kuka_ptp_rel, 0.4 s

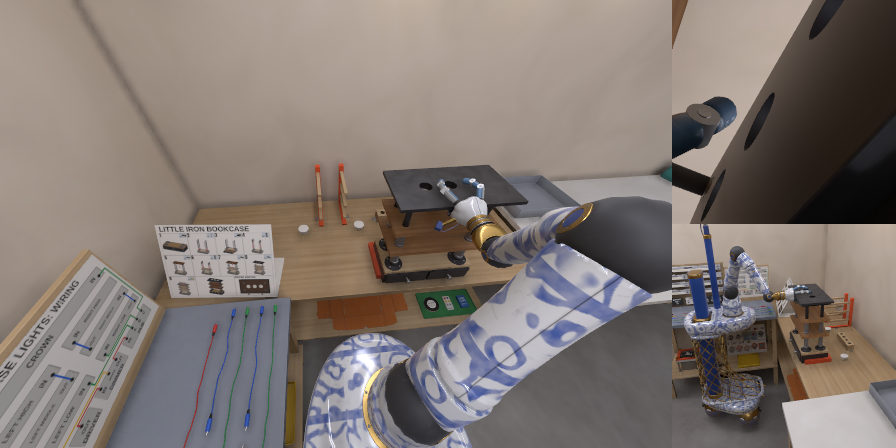R joints 70 26 24 125 -55 -62 18, 555 -278 1179, 100 0 0, 0 1 100, 71, tips 0 -42 146, 40 23 146, -37 21 146. Torso joints 581. Base. Head -6 46. Camera 20 143 1607, 70 -7 -72, -10 -100 0

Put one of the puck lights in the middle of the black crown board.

PTP_REL {A1 3.58, A2 -3.04, A3 -1.70, A4 4.75, A5 -3.55, A6 -4.02, A7 1.07}
GRIP(67.7)
